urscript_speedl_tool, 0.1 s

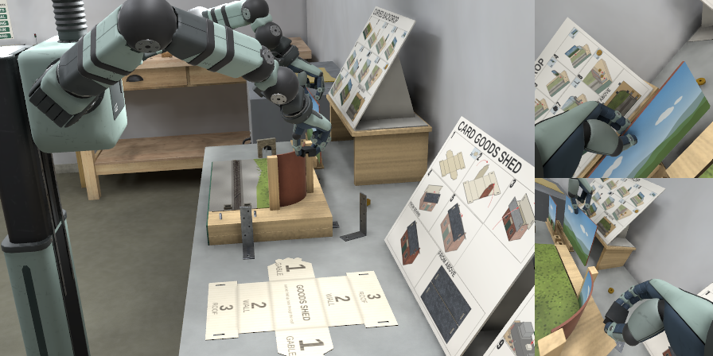R 67 401 1236, -15 95 28, 88 0 47, 26, tips 13 17 104, 20 56 105, 5 56 105, -9 37 47. L 100 374 1574, 5 100 -3, -100 5 -5, 0, tips 13 -33 104, 20 -45 105, 6 -44 106, -8 -32 50. Base. Camera 590, -2 35 94, 100 5 0

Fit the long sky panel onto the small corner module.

speedl(in_tool([0.000, 0.000, 0.000, 0.00, 0.00, 0.00]), a=5) # right
rq_move(222) # right
set_thumb([0.000, 0.000, 0.000]) # right
set_index([0.000, 0.000, 0.000]) # right
set_middle([0.000, 0.000, 0.000]) # right
set_ring([0.000, 0.000, 0.000]) # right
speedl(in_tool([0.152, 0.151, 0.025, 0.04, 0.01, 0.00]), a=5) # left
rq_move(255) # left
set_thumb([0.000, 0.000, 0.000]) # left
set_index([0.000, 0.000, 0.000]) # left
set_middle([0.000, 0.000, 0.000]) # left
set_ring([0.000, 0.000, 0.000]) # left
set_base([0.000, 0.000, 0.00])
